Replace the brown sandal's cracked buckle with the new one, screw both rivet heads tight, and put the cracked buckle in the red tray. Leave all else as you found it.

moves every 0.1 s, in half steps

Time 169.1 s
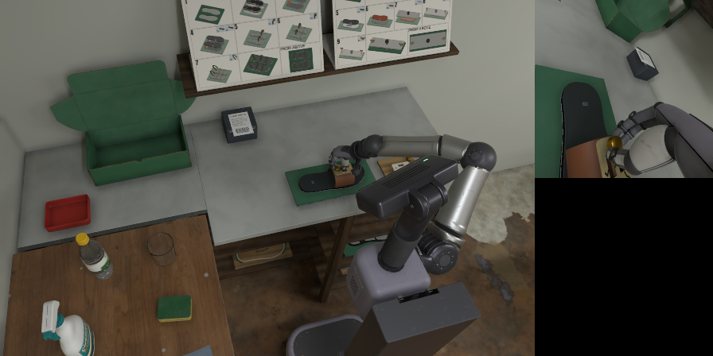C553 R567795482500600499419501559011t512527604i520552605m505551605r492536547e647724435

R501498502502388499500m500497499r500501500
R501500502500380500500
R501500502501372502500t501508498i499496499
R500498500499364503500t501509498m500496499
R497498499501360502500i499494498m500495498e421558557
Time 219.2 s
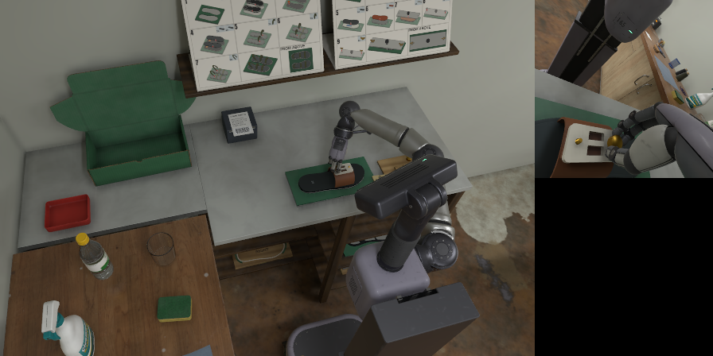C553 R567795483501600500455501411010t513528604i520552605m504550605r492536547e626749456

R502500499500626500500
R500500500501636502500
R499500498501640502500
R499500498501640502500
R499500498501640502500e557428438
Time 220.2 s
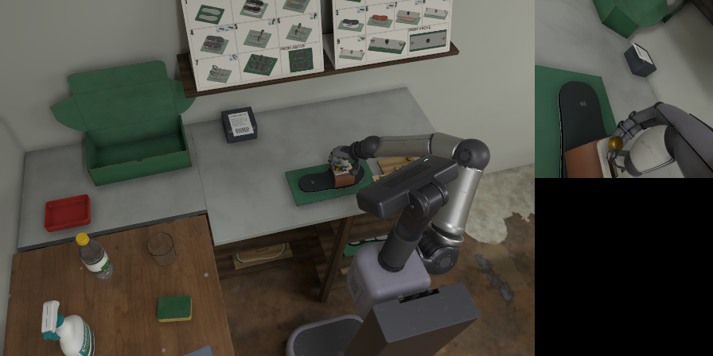C553 R567795483500600499433501574010t510527604i520550604m505550604r492536547e636714430

R500498500502624499500
R500498500502630499500e291470385
R500498500502636499500t504510497e337504423
R497500499502638499500e395522476
R497500499502640499500e441530525
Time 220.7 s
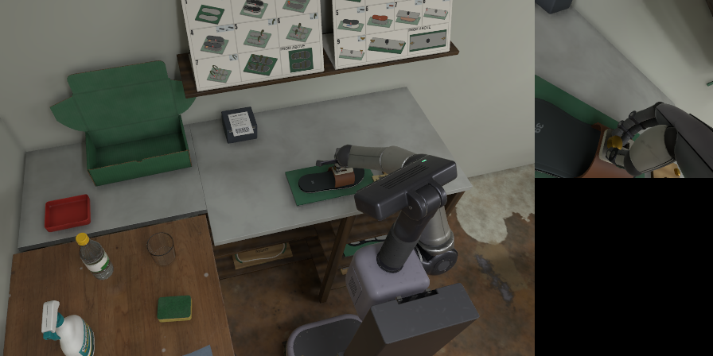C553 R567795483500600499525501597011t512527604i520551605m506550604r492536547e598706410

R496500500504640498500e469540564
R496500500502640499500e485552592
R497500499502640499500e485562595
R497500499500640500500
R497500499499636498500e462572568
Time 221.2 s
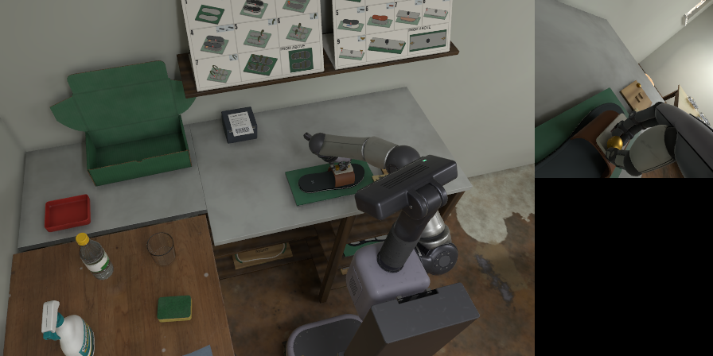C553 R567795483500600501596500527011t512527604i520551605m506550604r492536547e592716425

R497500499497626499500
R497502499497604499500
R499502498498564501500
R499500498498530501500
hold
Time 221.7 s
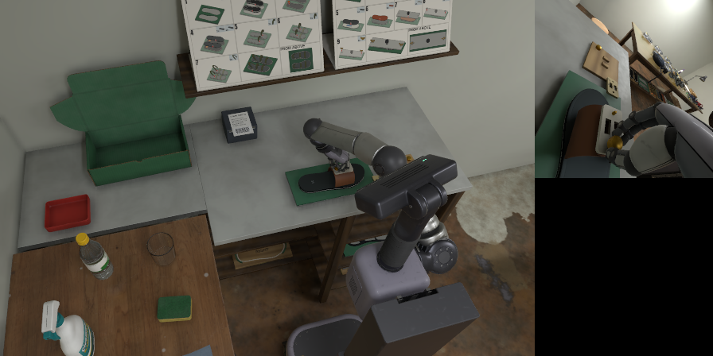C553 R567795483500600501596500471011t512527604i520551605m506550604r492536547e588727434

R499500498
hold
Rt503511497m499497499
hold
hold
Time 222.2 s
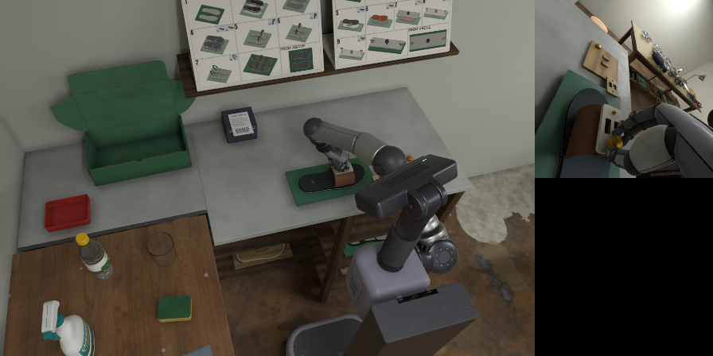C553 R567795483500600500596500471010t513527604i520551605m505550604r492536547e588727434

R501502497
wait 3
R500498500t502507498i500497499m500498499
Rt500502500i500499500m500499500
R500498500500498500500t500499500i500501500m500501500
R500498500500490500500t500498500i500502500m500502500
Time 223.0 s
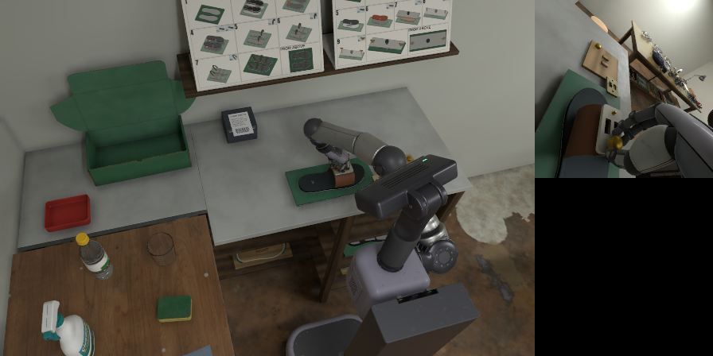C553 R567795483500600500596500472013t512526604i520553605m505551605r492536547e588727434

R499498498500464500500t500497500i500503500m500504500
R499498498500432500500i500503500m500503500e516464474
R500498496500400500500i500501500e540448473
R500496496500378500500i500501500m500502500r500499503e558440469
R498494496500366500500t500498500i500501500r500498505
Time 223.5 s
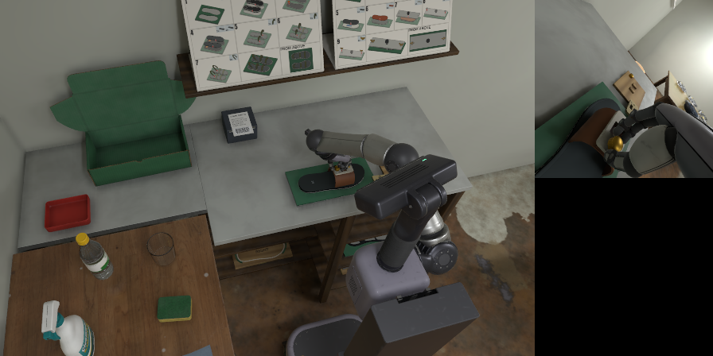C553 R567795483500600500594500533019t512524604i520555605m505555605r492535548e593719429

R498494496500362500500m501502500r500498506e578440464
R498496496500360500500r500499505
R500498496500360500500r500500504e605460481
R501498497500360500500
R500498496500362500500e628494510
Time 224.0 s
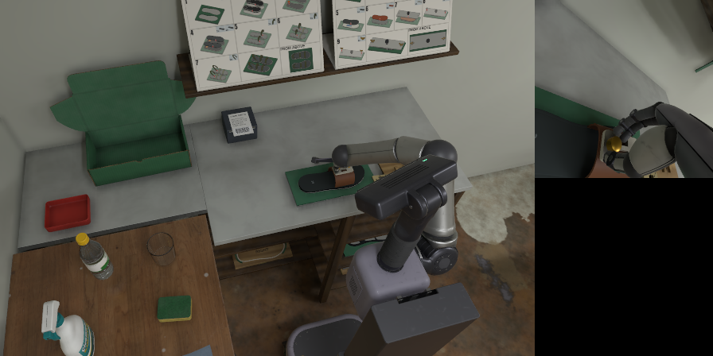C553 R567794483501600500519500598021t512522604i520556605m506556605r492534555e612709424

R501498497500364500500
R499498498501366502500
R500500500501374502500
R498500501501384502500
R499500503500390500500
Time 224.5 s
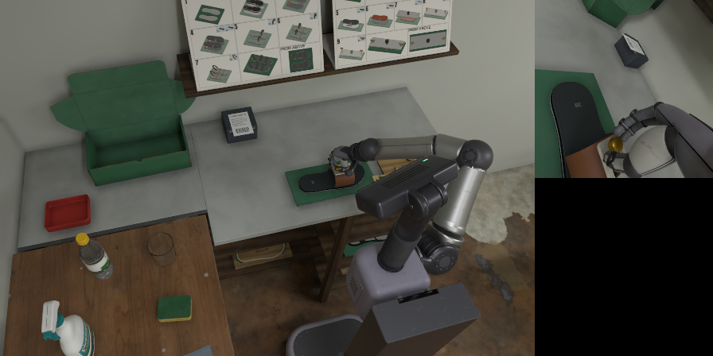C553 R567794482500600500431501572021t512522604i520556605m506556605r492534555e641717432

R501498502500390500500
R503498501500388500500
R503498501500380500500
R500500500501372502500
R498500501501364502500
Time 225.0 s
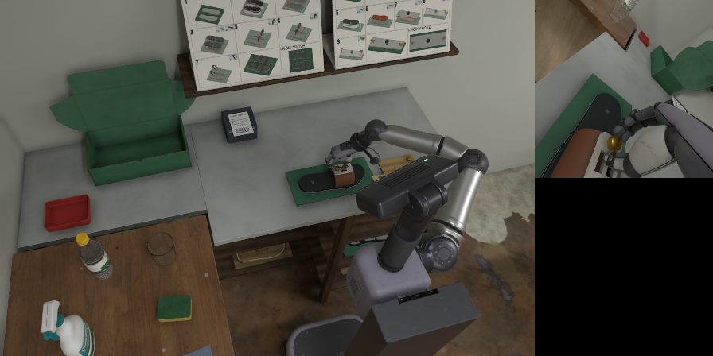C553 R568794483502600500400502494021t512522604i520556605m506556605r492534555e652742445

R496500500499360503500e425560555
R496498500499358503500
R496498497498360501500
R496498497500370500500
R496498496500386500500
